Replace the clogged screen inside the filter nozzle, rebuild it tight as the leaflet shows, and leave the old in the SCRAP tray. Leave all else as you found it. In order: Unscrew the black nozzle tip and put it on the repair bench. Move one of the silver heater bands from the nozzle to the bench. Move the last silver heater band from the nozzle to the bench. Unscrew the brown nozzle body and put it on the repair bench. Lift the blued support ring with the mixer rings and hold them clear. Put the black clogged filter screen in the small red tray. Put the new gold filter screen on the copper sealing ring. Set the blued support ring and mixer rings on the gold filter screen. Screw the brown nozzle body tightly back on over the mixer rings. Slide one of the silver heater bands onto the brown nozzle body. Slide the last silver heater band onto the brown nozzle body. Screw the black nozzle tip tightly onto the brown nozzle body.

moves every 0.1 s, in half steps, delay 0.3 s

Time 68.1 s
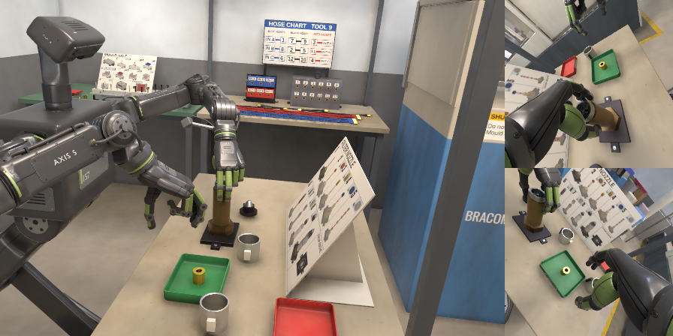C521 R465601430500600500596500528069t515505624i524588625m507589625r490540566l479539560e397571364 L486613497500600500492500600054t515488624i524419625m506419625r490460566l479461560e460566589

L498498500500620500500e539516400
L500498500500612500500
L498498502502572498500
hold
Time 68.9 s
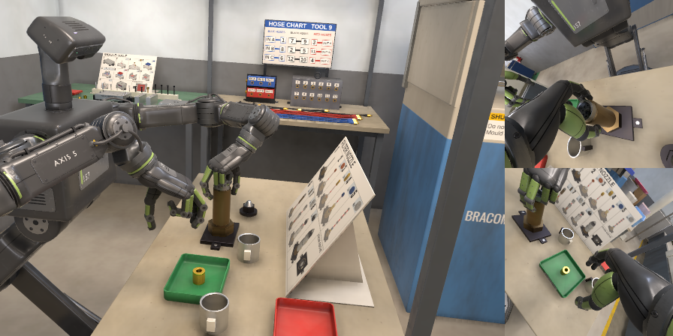C521 R465601429500600500596500528069t515505624i524588625m507589625r490540566l479539560e397571364 L485613496500600499590500543054t515488624i524419625m506419625r490460566l479461560e470573565

L500498502500498500500
L498498502t500495500i500505500m500505500
L498498502500498500500t500496500i500504500m500504500
Li499502500m500501500
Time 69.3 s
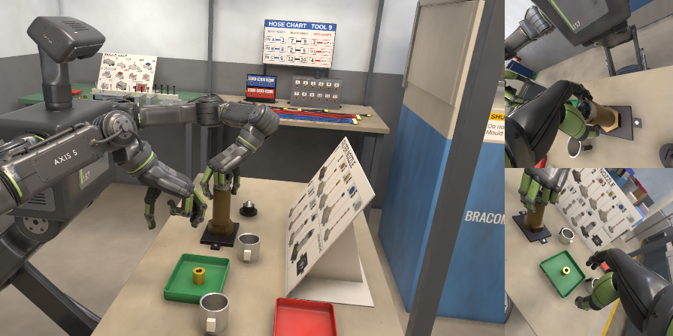C521 R465601430500600500596500528069t515505624i524588625m507589625r490540566l479539560e397571364 L486613496500600500590500543050t515486624i524421625m506421625r490460566l479461560e470573565

L498498502500490500500t501481497i499508499m500508498r500500498l500499498
L498498502500450498500t503467491i498515497m499514496r500500497l500500497e488492547
L498498502500406498500t503465489i498517496m499516495l501500497
L496498504498384500500t503467490i498517496r500500497l501500497
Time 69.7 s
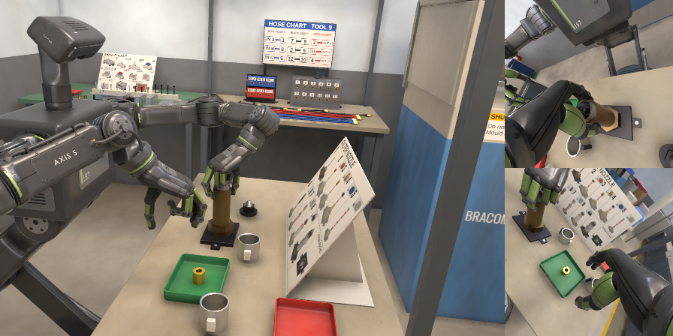C521 R465601430500600500596500528069t515505624i524588625m507589625r490540566l479539560e397571364 L486613496500600500589500545044t515484625i524425625m507425625r490460566l479461560e470574566

L496498502498384500500t503473493i498514497m500513496r500500497e461476588
L496498500498394500500t504478495i499512498m500511497l500500498e458454572
L496498500498404500500t504484497i499509499m500508499r500500497l500500498
L498498500498412500500t504489498i499506499m500505499l500500498e468440530
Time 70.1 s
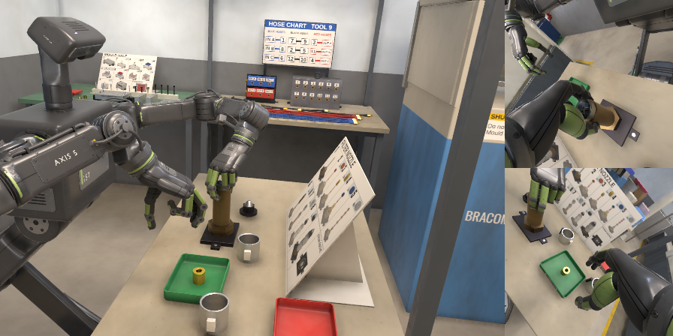C521 R465601430500600500596500528069t515505624i524588625m507589625r490540566l479539560e397571364 L486613497500600500542499591040t513481624i524426625m506426625r490460562l479461556e463570584

L496500502500418500500t504492499i499504499m500504499r500499497l500499498
L496500502500420500500t504493499i499503499m500503499
L496500502500422500500l500499499
L498500502502420500500t503489498i499506499m500507498r500498499l500499499e505472472
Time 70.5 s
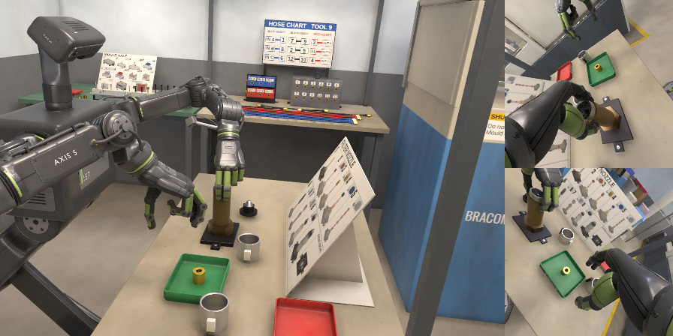C521 R465601430500600500596500528069t515505624i524588625m507589625r490540566l479539560e397571364 L486613497500600500474500597041t514482624i524426626m506426625r490460559l479461554e456558591

L498500502502418500500t503484498i499509499m500510498
L498500502502412500500t503480496i499511498m500512497l500499499
L498500504502400500500t503480496i499511498r499499499
L500500504502388500500t503483496i498510498m500511497
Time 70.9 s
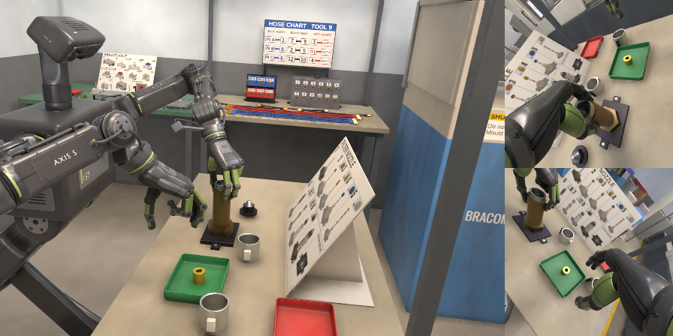C521 R465601430500600500596500528069t515505624i524588625m507589625r490540566l479539560e397571364 L485613496499600500425500566041t515481624i524426625m506425625r490458557l478459552e456551587

L500500504502382500500t502485497e520466383
L498500504504380500500i498509499m500509498
L498500504504378500500t501485498i499508499e512488383
L498500504504378500500
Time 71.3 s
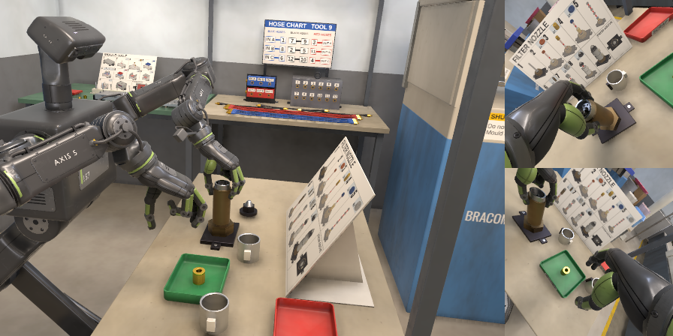C521 R465601430500600500596500528069t515505624i524588625m507589625r490540566l479539560e397571364 L486613496499600498400499498040t516481624i524426625m506425625r490457556l478458551e460543568

L498500504502380500500t500486498e501502406
L496500504502380502500t501487498i499507499m500507499e487488411
L496500502502380502500t501488498i499506499m500506499e488494425
L496498502502394502500i499505499
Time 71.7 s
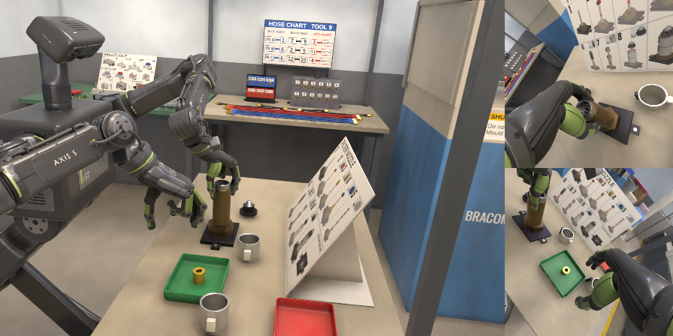C521 R465601429500600500596500528069t515505624i524588625m507589625r490540566l479539560e397571364 L486613496500600499439499421041t516482625i524426625m506426625r490457556l478458551e462542547

L496500502500438500500t501489498
Lt500490498
Lt501489498
L496500500500500502500t501487498
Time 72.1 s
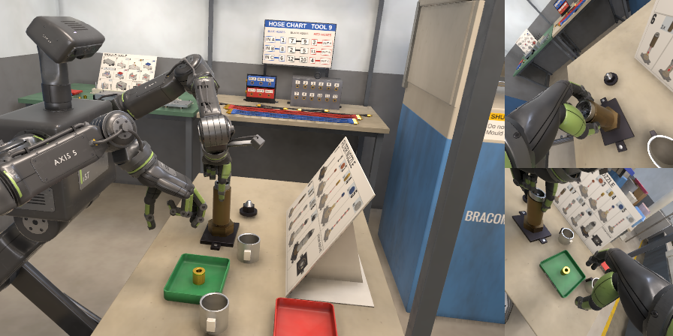C521 R465601430500600500596500528069t515505624i524588625m507589625r490540566l479539560e397570364 L486612496500600500513500401041t516482625i524426625m506425625r490457556l478458551e461543537

Lt501484497i499506499m500507498
Li499507499
Lt500490499i499505499m500505499
L496498500500502500500t500498500i500501500m500501500
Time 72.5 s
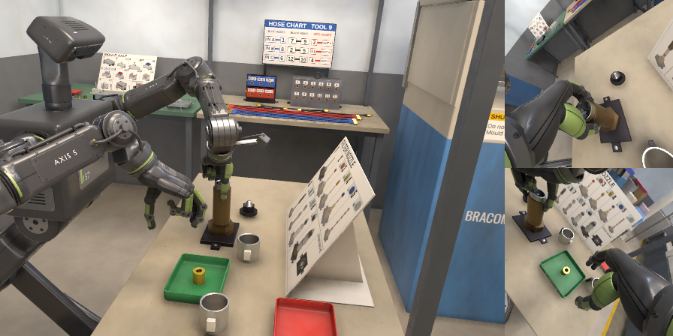C521 R465601430500600500596500528069t515505624i524588625m507589625r490540566l479539560e397571364 L486612497500600500517500401041t516482624i524427625m506426625r490457556l478458551e461543537

Lt500502500i500498500m500499500
L496500500t500504500i500496500m500496500
L496500500500518500500t500505500i500494500m500494500r500500501l500500501e504508504
L498498502500562500500i499494500r500502503
L498498504500600500500t500502500i500497500r500501503l501502505
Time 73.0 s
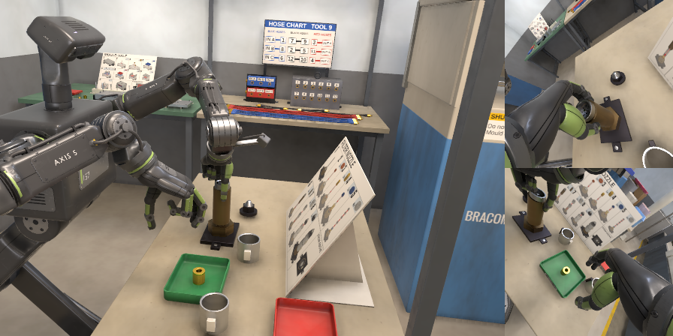C521 R465601430500600500596500528069t515505624i524588625m507589625r490540566l479539560e397571364 L486612496500600500517500401044t516484624i524425625m506424625r490457556l478458551e461543536

L498496504500616500500r500502506l501501503
L498496502500618500500r500500504
L498498502500618500500r500500502l501502503
L498498502500620500500t499499500r500500502l501502503e493494593
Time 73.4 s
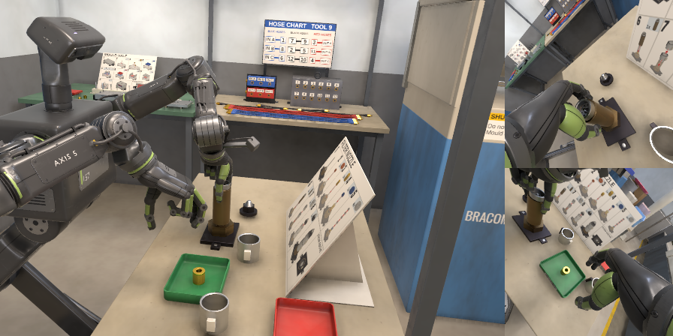C521 R465601429500600500596500528069t515505624i524588625m507589625r490540566l479539560e397571364 L485613496500600500465500406054t516488624i524419625m506419625r490458559l478460554e460541544

L498498502500618500500r500500502l500501504
L498498502500618500500r500500502l500500502e488520611
L496500502500616500500r500500502
L496498502498612500500
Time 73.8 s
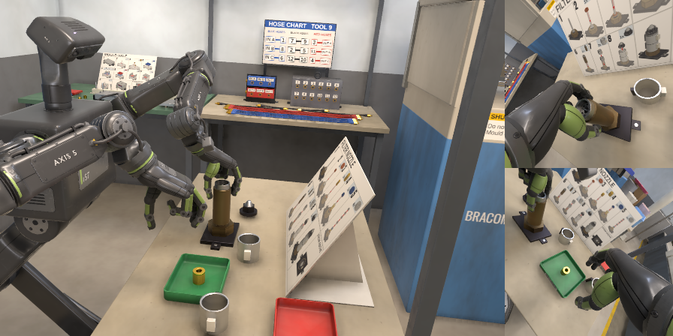C521 R465601430500600500596500528069t515505624i524588625m507589625r490540566l479539560e397570364 L485612496499600500405500467054t515488624i524419625m506419625r490459563l479462558e459540564

L498498504498600500500r500501501e482542583
L500498504498586500500
L502498502498580500500
L502498500498578500500
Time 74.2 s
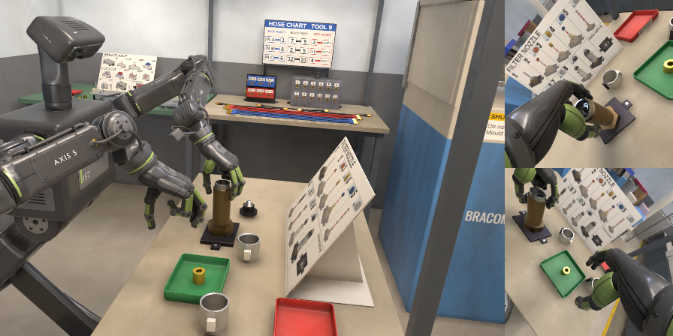C521 R465601430500600500596500528069t515505624i524588625m507589625r490540566l479539560e397571364 L485613496500600501413500549053t515487624i524419625m506419625r490459565l478461559e456548585

L500498500498578500500e513566519
L500498502500578500500e522578505
L500498504500582500500
L500498502500588500500
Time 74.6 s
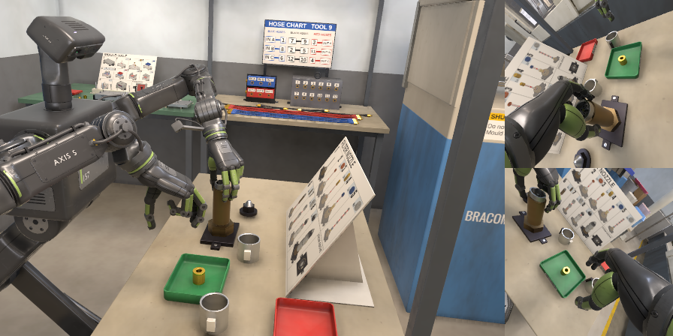C521 R465601430500600500596500528069t515505624i524588625m507589625r490540566l479539560e397571364 L485612496501600500455500589053t515487624i524419625m506419625r490460566l478461559e456558591

L498498500500596500500
L498498500500606500500e538530430
L498498500500616500500
L498498500500620498500
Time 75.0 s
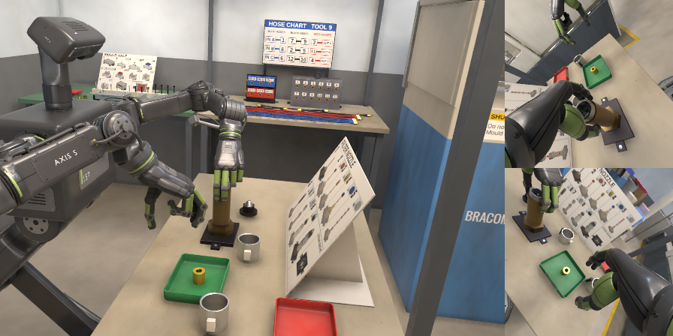C521 R465601430500600500596500528069t515505624i524588625m507589625r490540566l479539560e397571364 L485613497500600500516500599053t515487624i524419625m506419625r490460566l478461559e462571586

L498500502500598498500e525504411
L498498502502552500500
hold
hold
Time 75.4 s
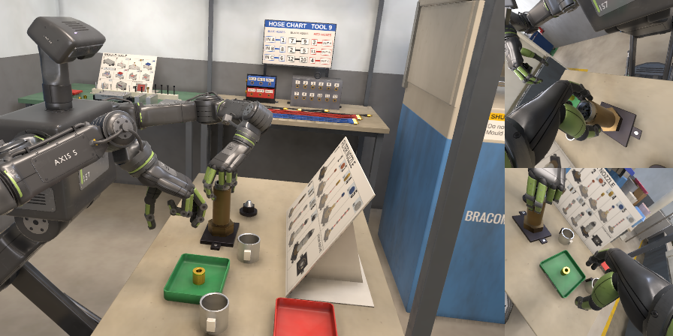C521 R465601430500600500596500528069t515505624i524588625m507589625r490540566l479539560e397571364 L485613496500600499584501555053t515487624i524419625m506419625r490460566l478461559e470574567

hold
hold
Lt500495500i500505500m500505500
hold
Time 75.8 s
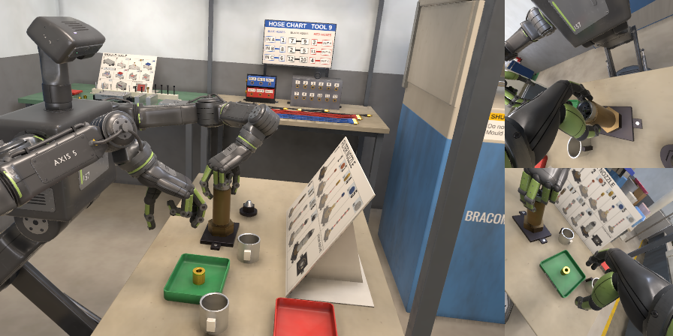C521 R465601430500600500596500528069t515505624i524588625m507589625r490540566l479539560e397571364 L485612496499600500590501543053t515487624i524419625m506419625r490460566l478461559e470574565

L498498502500498498500t500495500i500505500m500505500
L498498502500490498500t500499500i499500500m501500500
L498498502500450500500t501490499i499504500m500504499r500500499l500499499
L496498502500406500500t502476495i499511498m500510497r500500497l501499498e476496585
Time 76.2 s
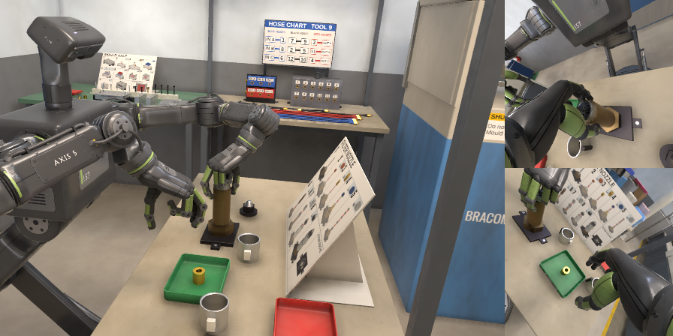C521 R465601430500600500596500528069t515505624i524588625m507589625r490540566l479539560e397571364 L485613496500600500590500543047t515485624i524423625m506423625r490460566l478461559e470574565

L496498504498384500500t504463489i499518496m499516495l501499497
L494498504498382500500t506466490i498516496m500513496r500500497e459472592
L494496502498392500500t507469491i498516496m500514496r500500497l501500498e458458574
L494496500498404500500t507474494i498513497m500511497l500500498e463446550
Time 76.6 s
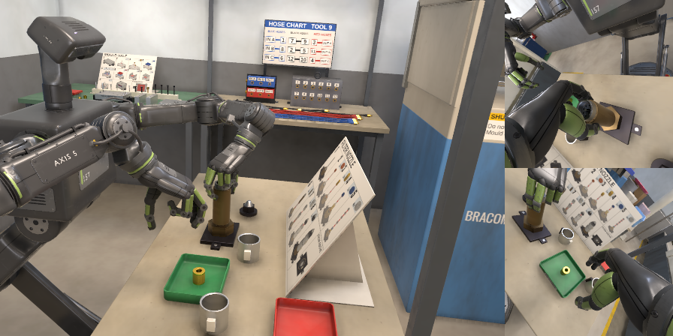C521 R466601430500600500596500528069t515505624i524588625m507589625r490540566l479539560e397570364 L486613496501600501561499579041t512482624i524426625m506427624r490460564l479461558e466573579

L494498500498412500500t507481496i499510498m500508498r500500497l500500498
L494498500498416500500t507486498i499507499m500506499l500500498
L492498500498420500500t507490499i499505500m500504500r500499497l500499498
L492498500498422500500t507493500i499504500m500502500l500499498e487444485
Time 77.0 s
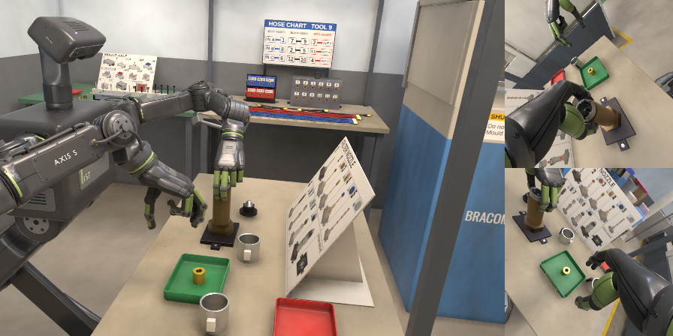C521 R465601430500600500596500528069t515505624i524588625m507589625r490540566l479539560e396571364 L486613496500600501490499599040t511481624i524426625m506427625r490460561l479460555e458562591

L492500500500420500500t506494499e492436468
L494500498500418500500t505495499i500504499r500498500e500442456
L496500500500412500500t505494499i500505499m500505499r500499501l500500501
L496500500500400500500t505490499i499507499m500506499r500499500
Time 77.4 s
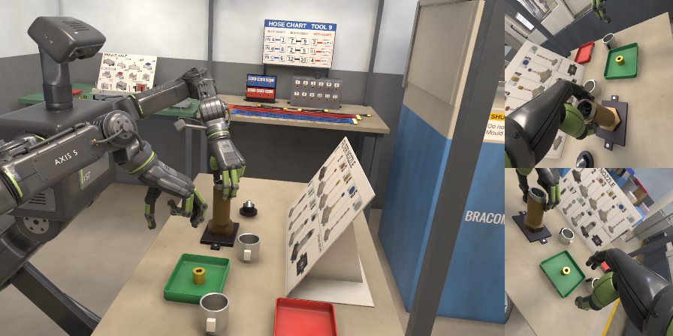C521 R465601430500600500596500528069t515505624i524588625m507589625r490540566l479539560e397571364 L486612497500600500436500577042t513482624i523425626m506425625r490459558l478459552e455550589

L498500502502388500500t502485497i499509498m500510497e516454393
L498500502502382500500t501481497i499511498m500512497r500499499l501499499
L498500502502380500500r500499498e512474379
L496500502502378500500t501482497l500499498
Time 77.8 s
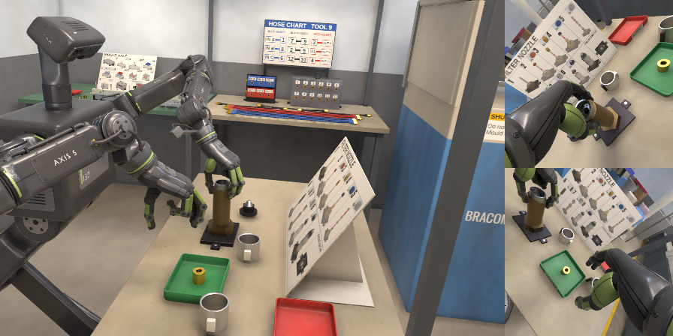C521 R465601430500600500596500528069t515505624i524588625m507589625r490540566l479539560e397571364 L485612496500600499402500519042t517481624i524425626m506424625r490458558l478459553e457541573

L496500504502378500500t501484497i498509499m499510498
L496500504502378500500t501486498i498508499m499508498e507514411
L496500504502380500500t500488498i499507499m500507498e500510420
L496500502500380500500t500489498e499514434
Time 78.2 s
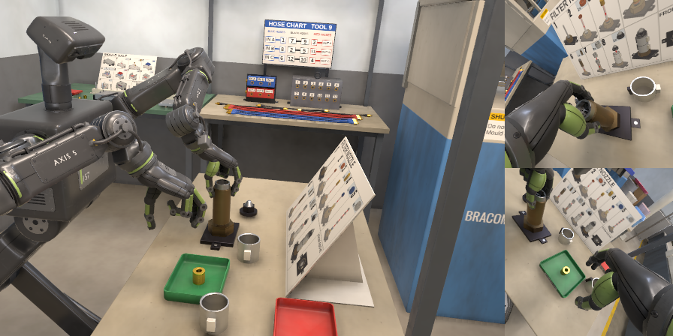C521 R465601429500600500596500528069t515505624i524588625m507589625r490540566l479539560e397571364 L486612496500600499423500437041t516481624i524426625m506425625r490457557l478458551e460539550

L496500502500394500500t499490499i499506499m500506499
L496498500500438500500t499491499
hold
L494500500i499505499m500507498
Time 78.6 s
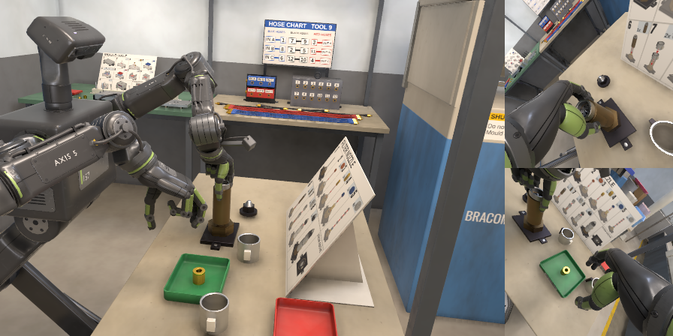C521 R465601430500600500596500528069t515505624i524588625m507589625r490540566l479539560e397571364 L486612496501600500499500400041t516481624i524426626m506425625r490457556l478458551e460542537

L494500500500500502500
Lt500492498m500506498
Lt499491498
Lt499494499i500503499m500504499
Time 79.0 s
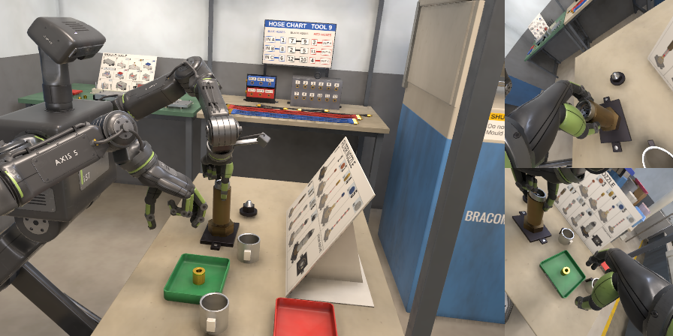C521 R465601430500600500596500528069t515505624i524588625m507589625r490540566l479539560e397571364 L486612496501600500517500401042t516482625i524426626m506425625r490457556l478458551e460543536

Lt500499500i500501500m500501500
L494500500500502500500t500501500i500498500m500499500
Lt500504500i499496500m500497500e504506502
L496498500500516500500t499506500i499494500m500494500r500500501l500500501
L498498502500560500500t499505500i500494500r500501502l501502503
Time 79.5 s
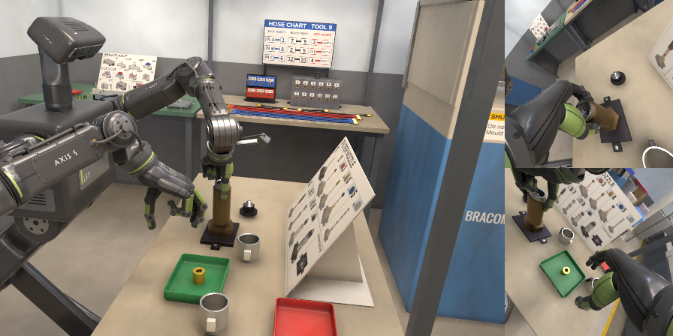C521 R465601430500600500596500528069t515505624i524588625m507589625r490540566l479539560e397571364 L486612496500600500517500401043t516483624i524425626m507424625r490457556l478458551e460543536

L498498504500600500500t499502500i500497500m500498500r500502506l501503504
L498498504500616500500r500501504l500501504
L498498504500620500500i500501500l500501502e489474565
L498498502500620500500r500500502l500500502
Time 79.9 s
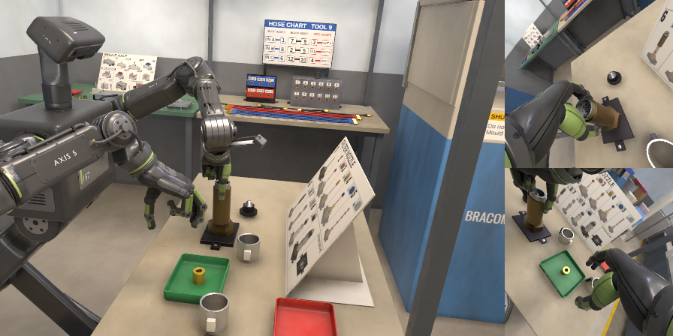C521 R465601429500600500596500528069t515505624i524588625m507589625r490540566l479539560e397571364 L485612496500600500487500401055t515488624i524419626m507419625r490458558l478459553e460541540

L498496502500618500500
L498498502500618500500l501500502e492508607
L498498502500618500500r500500502
L498498502498616500500l500500502e486534615
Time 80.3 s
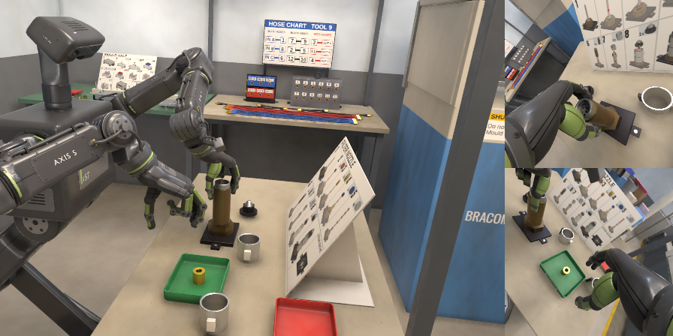C521 R465601430500600500596500528069t515505624i524588625m507589625r490540566l479539560e397571364 L485612496500600500415500447054t515488624i524419626m507419625r490459562l478461556e459538557

L498498502498612500500r500500502l500500502
L498498502498598500500
L498498502498586500500r500501501
L500498502500578500500
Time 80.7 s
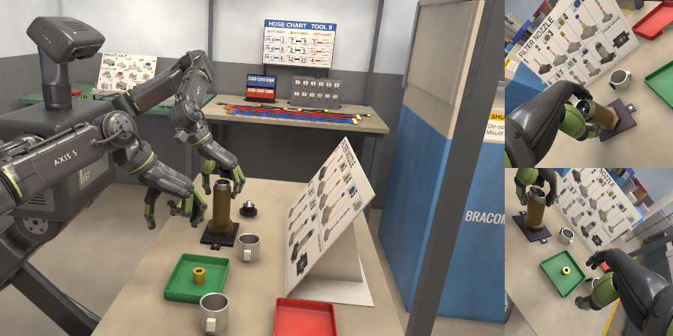C521 R465601430500600500596500528069t515505624i524588625m507589625r490540566l479539560e397571364 L485612496500600500405500531054t515488624i524419626m507419625r490459564l479461558e456544580

L502498502500576500500r500501501
L502498500498576502500e513562519
L500498502498578502500e521576511
L498498504500582500500
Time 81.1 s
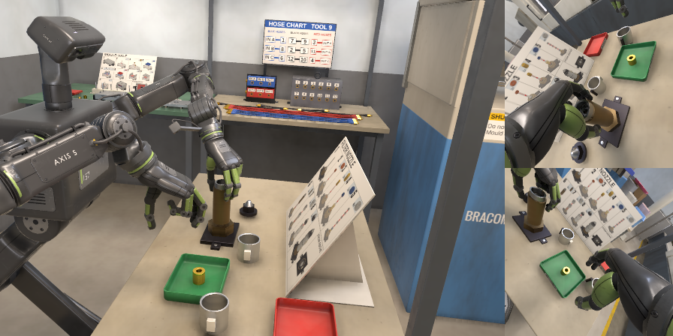C521 R465601430500600500596500528069t515505624i524588625m507589625r490540566l479539560e397571364 L485612496501600501442500581054t515488624i524419626m507419625r490460566l479461559e455553590

L498498502500588498500
L498498500500594498500
L498498500500606500500
L500498502500616500500e541524410
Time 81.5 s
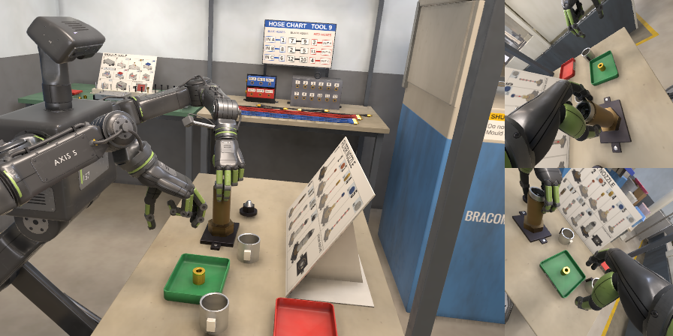C521 R465601430500600500596500528069t515505624i524588625m507589625r490540566l479539560e397571364 L485612496500600500497500600054t515488624i524419626m507419625r490460566l479461560e460567589

L500500500500620500500
L498498500500602498500
L496498502502556498500e513496445
L498498504502518498500
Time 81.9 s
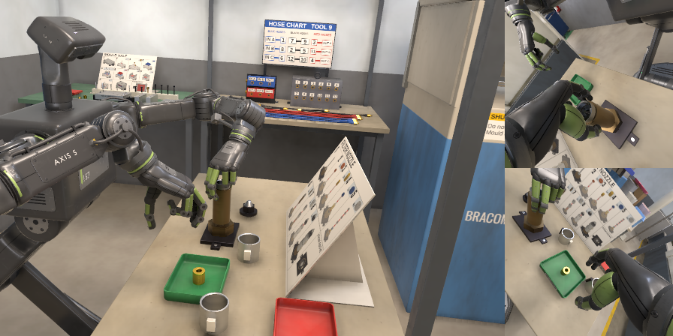C521 R465601430500600500596500528069t515505624i524588625m507589625r490540566l479539560e397571364 L485612496500600499569501572054t515488624i524419626m507419625r490460566l479461560e468573572

hold
hold
hold
Lt500496500i500504500m500504500
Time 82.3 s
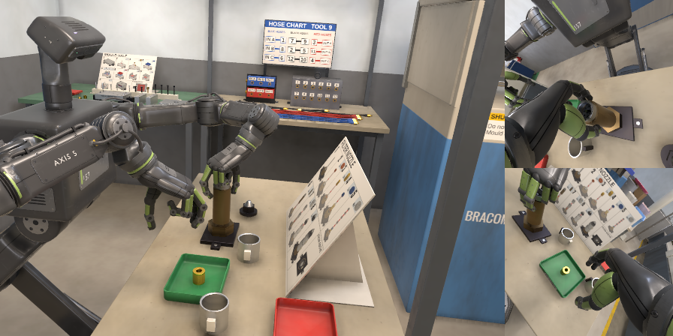C521 R465601430500600500596500528069t515505624i524588625m507589625r490540566l479539560e397571364 L485612496500600499590500543054t515488624i524419626m507419625r490460566l479461560e470573565

Lt500495500i500505500m500505500
L498498502500498500500t500495500i500505500m500505500
Lt500499500i500501500m499500500
L496498502500498500500t501490499i500504499m500503499r500500499l500500499
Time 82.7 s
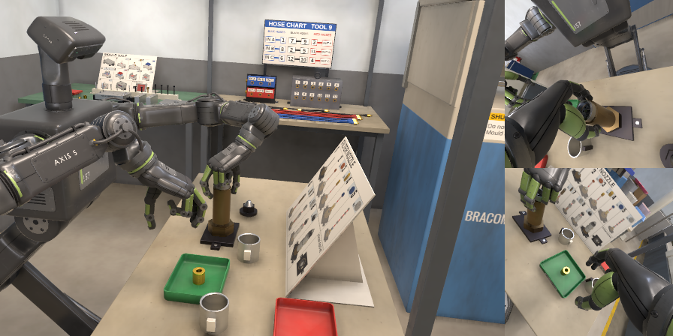C521 R465601430500600500596500528069t515505624i524588625m507589625r490540566l479539560e397571364 L485612496500600500590500543050t515486624i524421626m507421625r490460566l479461560e470573565

L496498502500490500500t502476495i499510498m500510497r500500497l500500497
L498498502500450500500t503462489i498517496m500517495l501500497
L496498502500406500500t504465489m499514495r500500497e476490583
L494498502498384500500t504469492m499513496r500500497l501499498
